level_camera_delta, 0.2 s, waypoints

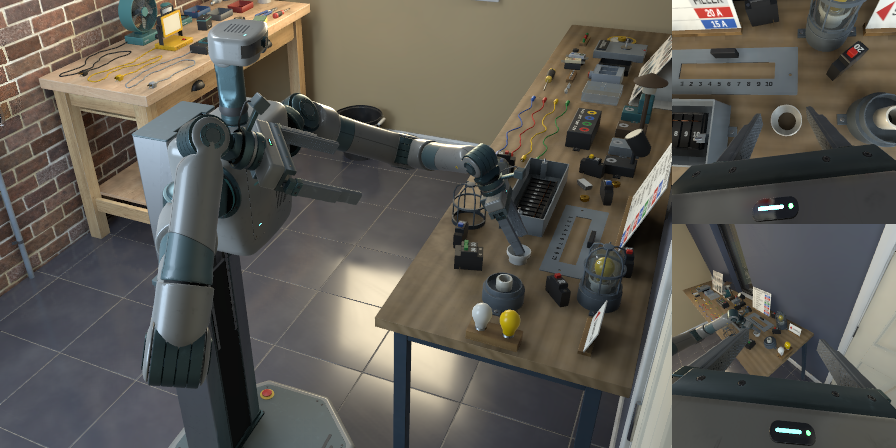R -13 598 1125, 83 43 35, 27 23 -93, 128. L 456 1090 1620, 46 88 -14, -29 0 -96, 82. Base. Camera 1155, -2 53 85, 100 4 0

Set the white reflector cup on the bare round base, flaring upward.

R500500500 L500503500 B500500500
